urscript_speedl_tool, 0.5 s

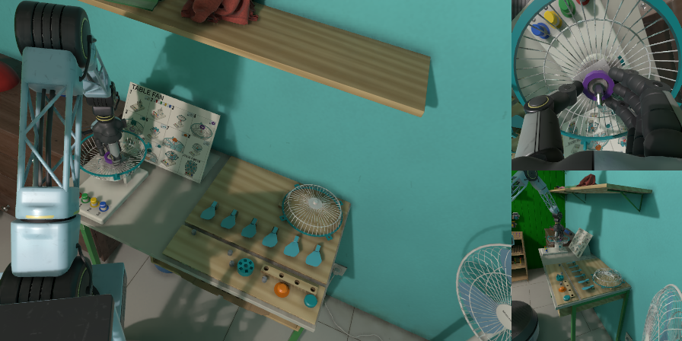R -403 996 989, -2 100 2, -53 -3 85, 53, tips 0 -36 176, 30 28 177, 0 40 178, -30 28 176. Camera 1151, 10 71 70, 99 -14 0

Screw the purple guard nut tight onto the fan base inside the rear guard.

speedl(in_tool([0.005, 0.002, 0.001, 0.00, -0.04, 1.96]), a=5)
rq_move(191)
set_thumb([0.000, 0.000, 0.000])
set_index([0.000, 0.000, 0.000])
set_middle([0.000, 0.000, 0.000])
set_ring([0.000, 0.000, 0.000])
